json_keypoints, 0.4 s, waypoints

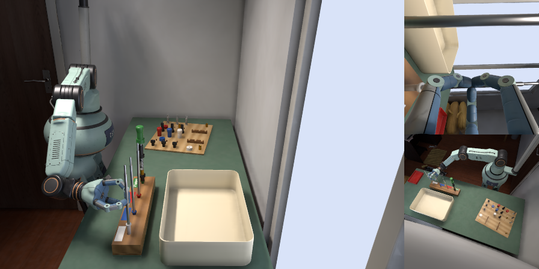R 334 -704 184, 97 -25 2, -14 -50 86, 4, tips 0 -8 133, 6 3 133, -13 8 133. Base. Camera 528 -1519 776, 3 91 -41, 100 -2 3
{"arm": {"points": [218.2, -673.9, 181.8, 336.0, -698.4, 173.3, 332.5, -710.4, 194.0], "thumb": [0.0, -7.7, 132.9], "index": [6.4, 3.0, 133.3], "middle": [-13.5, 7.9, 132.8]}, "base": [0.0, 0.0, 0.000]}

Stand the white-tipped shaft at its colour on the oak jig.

{"arm": {"points": [218.2, -673.8, 171.2, 335.6, -699.4, 164.3, 332.8, -709.3, 181.4], "thumb": [0.0, -3.8, 130.5], "index": [0.7, 0.5, 129.1], "middle": [-7.9, 4.1, 129.7]}}
